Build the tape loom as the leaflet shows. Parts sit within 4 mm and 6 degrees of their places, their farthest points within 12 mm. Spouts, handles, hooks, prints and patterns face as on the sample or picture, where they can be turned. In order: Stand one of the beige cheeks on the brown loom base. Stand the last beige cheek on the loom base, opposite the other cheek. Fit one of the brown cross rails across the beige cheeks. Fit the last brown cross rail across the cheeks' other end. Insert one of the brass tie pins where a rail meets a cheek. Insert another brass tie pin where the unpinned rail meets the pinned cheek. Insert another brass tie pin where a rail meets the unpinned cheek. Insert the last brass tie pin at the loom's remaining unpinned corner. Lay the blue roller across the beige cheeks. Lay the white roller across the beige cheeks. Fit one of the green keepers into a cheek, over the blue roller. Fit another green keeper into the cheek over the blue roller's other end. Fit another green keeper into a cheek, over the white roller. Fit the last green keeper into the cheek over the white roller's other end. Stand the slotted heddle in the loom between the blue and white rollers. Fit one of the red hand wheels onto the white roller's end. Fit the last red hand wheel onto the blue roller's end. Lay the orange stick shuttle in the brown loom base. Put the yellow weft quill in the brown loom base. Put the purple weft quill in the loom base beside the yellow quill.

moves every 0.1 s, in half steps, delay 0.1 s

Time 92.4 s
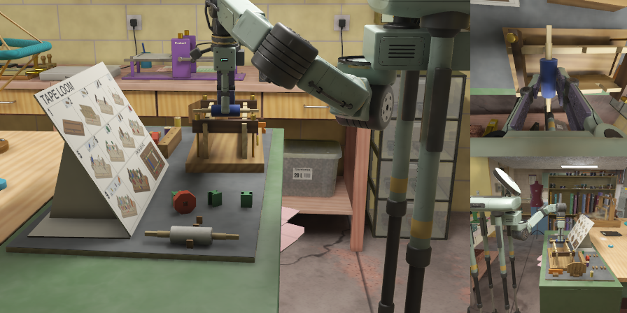C517 R494571594500600509502491600028e523531506

hold
R500500500
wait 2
R500502500
R500506500
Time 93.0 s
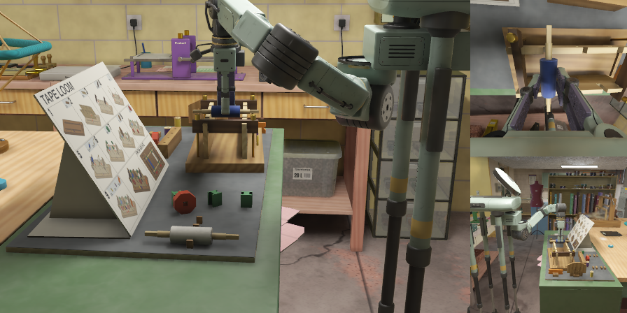C517 R494572594500600509502491600028e523531506

R498510499
R498510499
R500512500
R500514500
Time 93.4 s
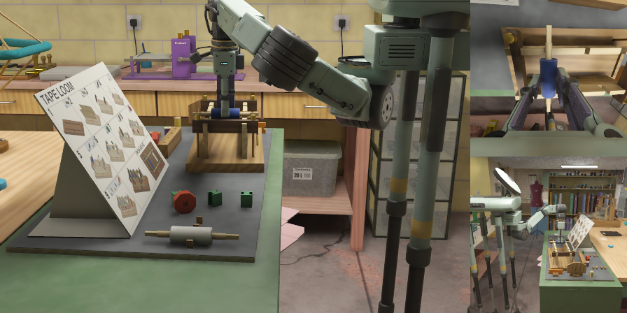C517 R494574594500600509502491600028e523532506

R500516500
R500518500
R502520501
R500520500
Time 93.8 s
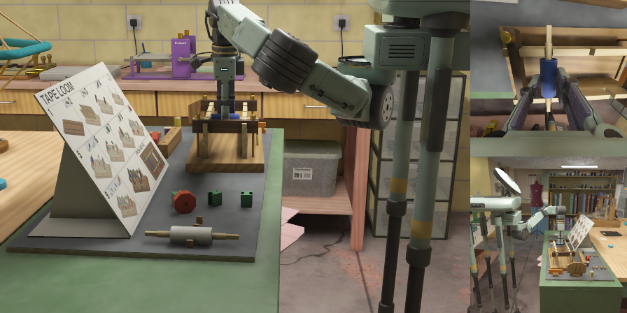C517 R494577594500600509502491600028e523533505

R500520500
R500516500
hold
R499502502
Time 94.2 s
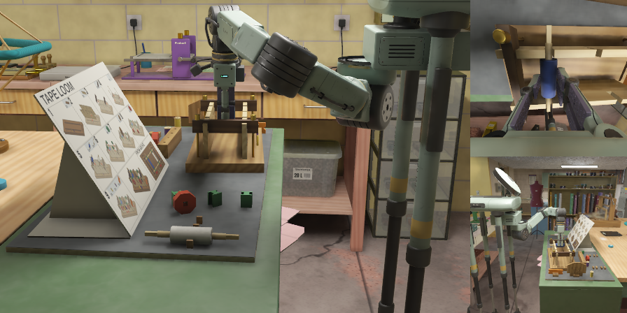C517 R494581594500600509502491600028e523535504

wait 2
R500500500500500500513
R500498500
R500486500
R501472498
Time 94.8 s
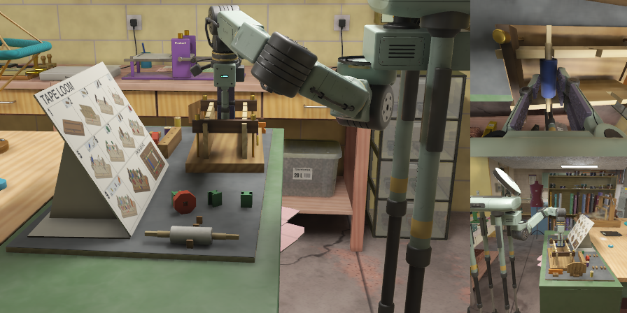C517 R494581594500600508502492600033e523534505

R500452493
R497440480
R493446455
R492460427
